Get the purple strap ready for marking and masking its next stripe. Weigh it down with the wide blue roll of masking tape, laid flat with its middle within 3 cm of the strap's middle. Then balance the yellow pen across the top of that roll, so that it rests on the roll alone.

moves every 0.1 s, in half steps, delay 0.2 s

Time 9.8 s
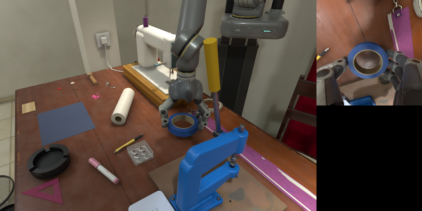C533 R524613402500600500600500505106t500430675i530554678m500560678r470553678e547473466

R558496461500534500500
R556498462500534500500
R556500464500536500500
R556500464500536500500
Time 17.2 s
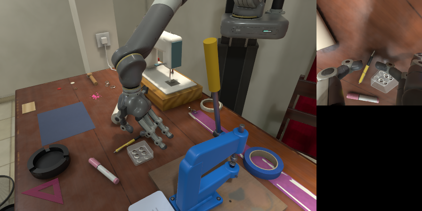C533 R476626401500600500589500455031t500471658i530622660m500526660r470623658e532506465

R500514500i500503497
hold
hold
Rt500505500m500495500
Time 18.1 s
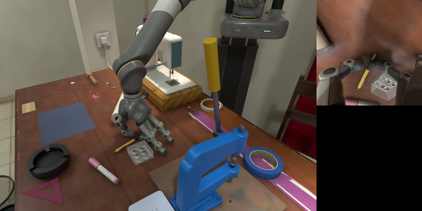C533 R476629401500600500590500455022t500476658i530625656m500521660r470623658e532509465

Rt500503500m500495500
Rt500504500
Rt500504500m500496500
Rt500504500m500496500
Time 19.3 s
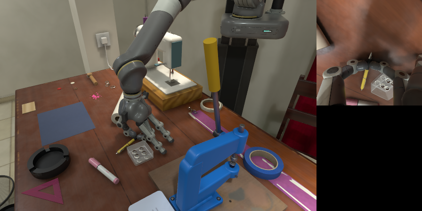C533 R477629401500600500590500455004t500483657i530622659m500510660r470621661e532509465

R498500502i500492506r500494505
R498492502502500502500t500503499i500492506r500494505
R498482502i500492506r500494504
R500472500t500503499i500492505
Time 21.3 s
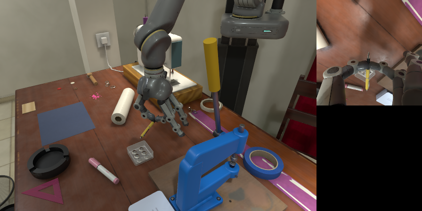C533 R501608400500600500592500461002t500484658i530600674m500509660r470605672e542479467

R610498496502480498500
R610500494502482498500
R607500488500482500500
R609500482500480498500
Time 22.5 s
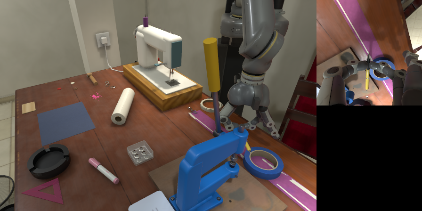C533 R568608382500600500600500499002t500484658i530600674m500509660r470605672e570470452

R543536473
R530542481
R517540490
R508534495
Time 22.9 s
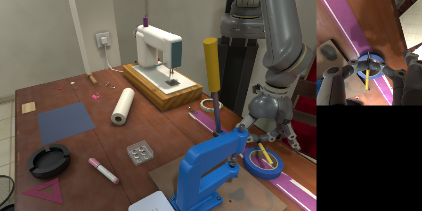C533 R579616376500600501600500500002t500484658i530600674m500509660r470605672e575477445

R504526500
R502518500
hold
R498502500
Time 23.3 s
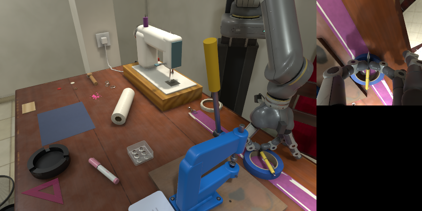C533 R580622375500600500600500500002t500484658i530600674m500509660r470605672e576481443

hold
hold
Rt500502499m500497499r500504497
Rt500501500m500499500r500501499
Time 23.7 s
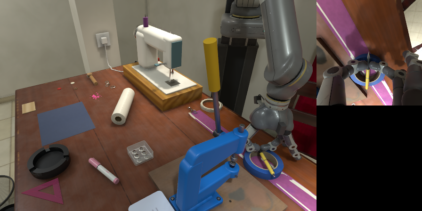C533 R580622375500600500600500500002t500484658i530600674m500509660r470605672e576481443

Rt500499500m500501500r500501500
R500500500t500497500m500503500
Rt500496500m500504500
Rt500495500i500502499m500506500r500503498
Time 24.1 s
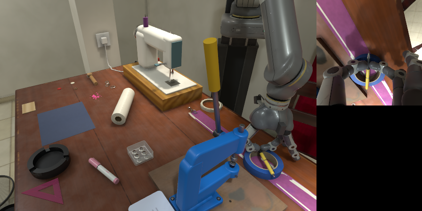C533 R580622375500600500600500500003t500484658i530600674m500510659r470604673e576481443

Rt500489500i500513493m500513500r500511493
Rt500492500i500516490r500512491
Ri500516489r500511492
Ri500514490r500511491
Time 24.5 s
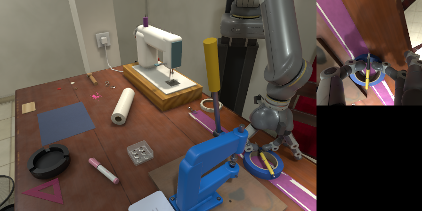C533 R580622375500600500600500500022t500475658i530609669m500521660r470612667e576481443

Rr500508493
Ri500506495r500506495
R500498500i500502498
R500486500i500503497
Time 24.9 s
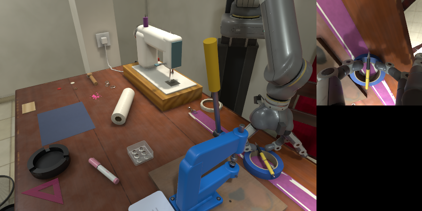C533 R580622375500600500600500500028t500473657i530623659m500524660r470623658e576481443

R500470500
R500456500
R500446502
R500432500
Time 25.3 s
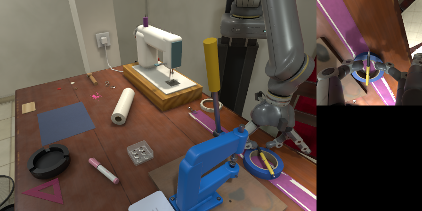C533 R580616375500600500600500500028t500473658i530622659m500524660r470624657e576477445

R500424500
R500426500
R500434500
R500448500
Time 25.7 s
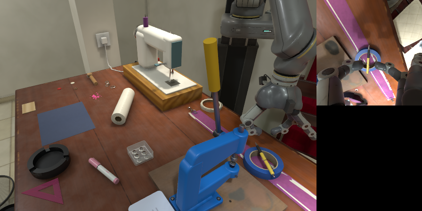C533 R580601375500600500600500500028t500473658i530622659m500524660r470624657e577468451

R500462500
R500480500
hold
hold
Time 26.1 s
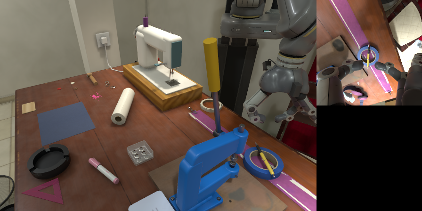C533 R580592375500600500600500500028t500473658i530622659m500524660r470624657e577463454

hold
R500500500
hold
hold
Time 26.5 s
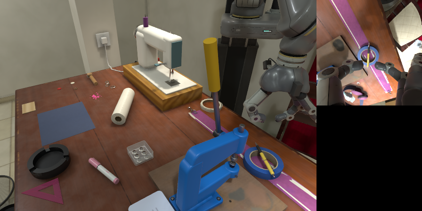C533 R580592375500600500600500500028t500473658i530622659m500524660r470624657e577463454

hold
hold
hold
hold
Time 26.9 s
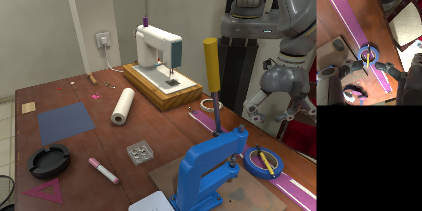C533 R580592375500600500600500500028t500473658i530622659m500524660r470624657e577463454

done
